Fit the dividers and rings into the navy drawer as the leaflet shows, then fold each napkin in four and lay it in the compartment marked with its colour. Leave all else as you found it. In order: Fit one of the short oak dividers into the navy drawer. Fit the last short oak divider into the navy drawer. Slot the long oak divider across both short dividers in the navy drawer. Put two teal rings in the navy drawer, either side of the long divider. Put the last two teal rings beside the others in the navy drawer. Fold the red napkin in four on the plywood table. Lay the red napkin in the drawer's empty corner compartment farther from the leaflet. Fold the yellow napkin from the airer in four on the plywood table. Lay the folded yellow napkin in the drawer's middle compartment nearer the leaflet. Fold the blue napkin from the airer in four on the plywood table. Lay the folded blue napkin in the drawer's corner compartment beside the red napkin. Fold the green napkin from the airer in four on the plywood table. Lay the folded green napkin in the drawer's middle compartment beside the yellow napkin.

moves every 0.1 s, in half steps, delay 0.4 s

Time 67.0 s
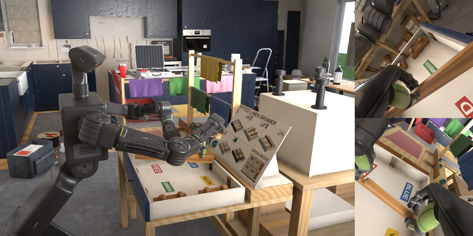C516 R531648610492600497478501597019t515521624i524555626m506556625r490540566l478539560e500613529 L494642601516598507479496598002t514462625i524446625m507444625r490457556l478458550e438614677

Rt502530491i496488494m499489493r500500497l501500497
Rt503532488i496486493m499487493r500500497
Rt503528488i496484492r500500497l501500497
Rt504529488i496482492m500488494r500500497
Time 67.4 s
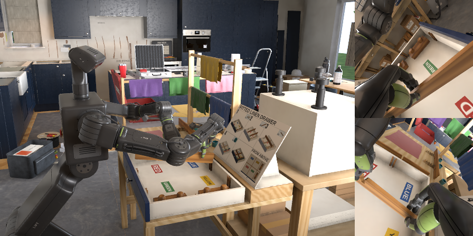C516 R531648610492600497478501597004t515530623i523549625m506550623r490540565l479539559e500613529 L494642601516598507479496598002t514462625i524446625m507445625r490457556l478458550e438614677

Rr500500497l500500498
Rr500500497l500500498
Rl500500498
Rr500501497l500501498
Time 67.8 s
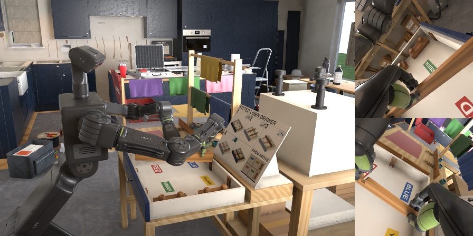C516 R531648610492600497478501597002t515532623i523549625m505549623r490540562l479539555e500613529 L494642601516598507479496598002t515462625i524446625m507445625r490457556l478458550e437614677

hold
R498500500
R498496500500498498500t503530487r499501499l500501499
R498490500501498494500 L498500500498498500500t507468485i495520490
R496484499501498492500 L498498500498496498500
R496484501501496492500r500502499l500501499 L498500498498494498500
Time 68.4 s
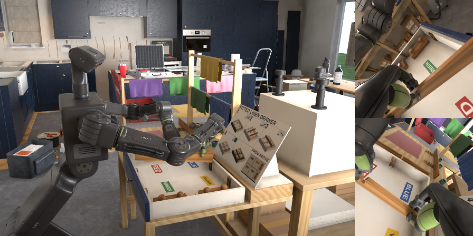C516 R531648610492600497478501598002t515531624i524548625m505548623r490541557l479540552e500613529 L494642601516598507479496598002t515462625i524446625m507445625r490457556l478458550e437614677

R495488507501494492500 L498502498498494500500
R493496511499492494500 L498506500498492500500
R492500515499492496500 L500508498498492498500
R492502515500492498500 L498508498496492499500
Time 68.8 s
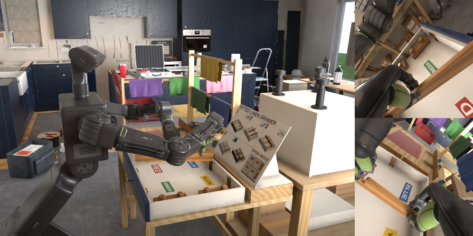C516 R531645610497600498476501597002t515531623i524548625m505548623r490542556l478541551e501612528 L494642601517598506476498597002t515462625i523446625m507445625r490457556l478458550e437615677

R494502513500494498500 L498506498498494498500
R495502509500496498500 L498504498498496500500
hold
hold
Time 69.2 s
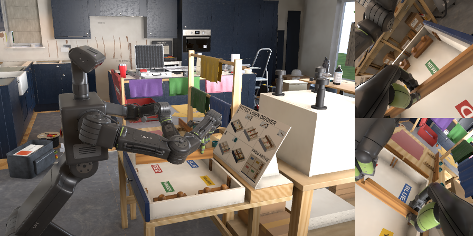C516 R530645613500600498471502596002t515531623i524548625m505548623r490543556l478542551e501611531 L494643600517598505471500596002t515462625i523446625m507445625r490457556l478458550e435616678

hold
R498504498 L498506500
R498510500e502496498 L498510500
R500512500 L500514498e500498502
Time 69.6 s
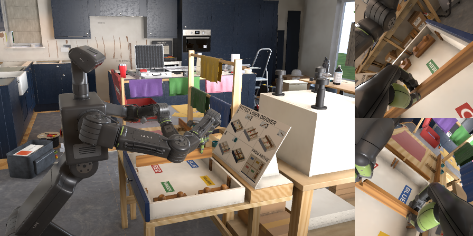C516 R530645615501600497469503595002t515531623i524548625m505548624r490543556l478542551e501611532 L494644600517598504469501595002t515462625i523446625m507445624r490457556l478458550e435617678

R500512498 L500514498
R498514498t503530488i494482491 L498512498
R498514500 L498514500
R498512500 L498514500
R498512498 L498514498
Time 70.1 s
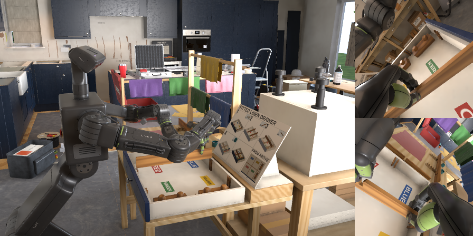C516 R530647615501600497469503595002t515531623i524548625m505548624r490543556l478542551e501611532 L494646600517598504469501595002t515462625i523446625m507445624r490457556l478458550e435617678

R498512498 L498512498
R500510498 L498510498
R500510498 L498508500
R500510498 L498508500
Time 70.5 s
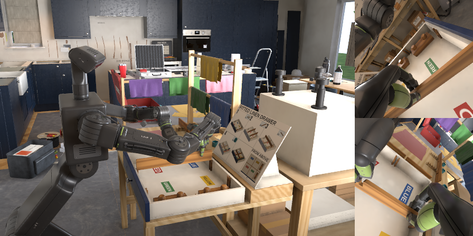C516 R530650615501600498469503595002t515531624i523547625m505548624r490543556l478542551e500612532 L494648600517598504469501595002t515462625i523446625m507445624r490457556l478458550e434618678

L498506498
hold
Rm500488493 Lt508468485m498510496
hold
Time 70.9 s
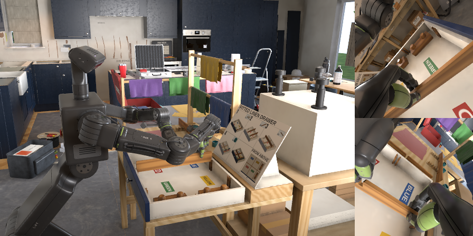C516 R530652615501600498469503595002t515531624i523547625m505548624r490543556l478542551e500613532 L494650600517598504469501595002t515462625i523446625m507445625r490457556l478458550e434619678

R500502498 L498502500
R500506498 L498506500i495521489m500509496
R500512498 L498510500
R500516498 L498514498
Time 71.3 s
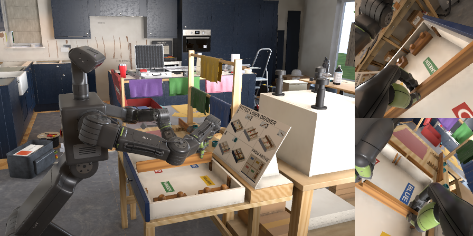C516 R530652615501600498469503595002t515531624i523547625m505548624r490543556l478542551e500613532 L494651600517598504469501595002t515462625i523446625m505445625r490457556l478458550e434619678

R500516498 L498516498
R500516498 L498518498
R500518498 L498518498
R499518496 L498518498
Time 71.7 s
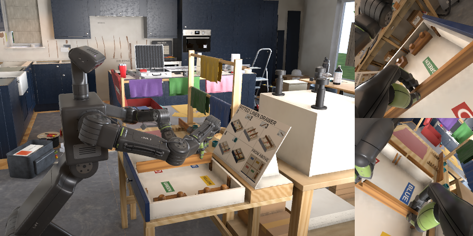C516 R530654615501600498469503595002t515531624i523548625m506548624r490543556l478542551e500614532 L494652600517598504469501595002t516462625i525446625m505445625r490457556l478458550e433620678

R499518496 L498518498
R499520496 L498518498
R499520496 L498516498
R499518496 L498516498
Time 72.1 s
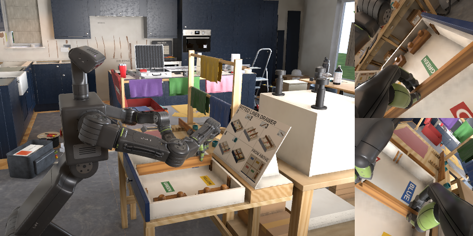C516 R530657615501600498469503595002t515531624i523548625m506548624r490543556l478542551e499616532 L494656600517598504469501595002t516462625i525446625m505445625r490457556l478458550e432622677

R499518496 L498516498
R499518496 L498516498t506468485
R499516496 L498514498
L498510498
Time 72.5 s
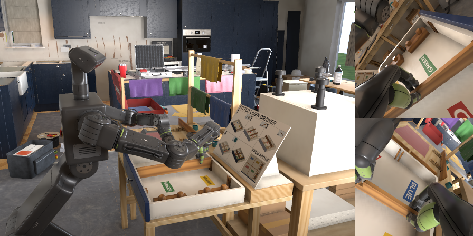C516 R529660615501600498469502595002t515531624i523548625m506548624r490543556l478542551e499617532 L494659600517598504469501595002t516462625i525446625m505445625r490457556l478458550e432624677

hold
hold
R502504498 L498504498
R502506498t503529488i494482490m499487491 L498506498
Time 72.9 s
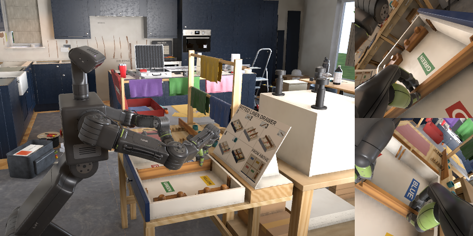C516 R529663615501600498469502595002t515531624i523548625m506548624r490543556l478542551e498619532 L494662600517598504469501595002t516463625i525446625m505445625r490457556l478458550e431625677

R499508496 L498508498
R499506496 L498508498
R499508496 L498510498
L498512498
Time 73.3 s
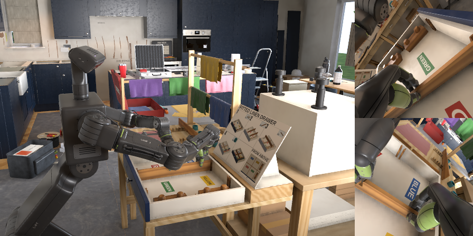C516 R530664615501600498469503595002t515531624i523548625m506548624r490543556l478542551e498619533 L494662600517598504469501595002t516463625i525446625m505445625r490457556l478458550e431625677

R499508496
Lt506469485i493522488m500508496
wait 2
R499506496 L498508498
R499502496 L498504498
R499498496 L498500498
R499496496 L498498498
R499492496 L498496498
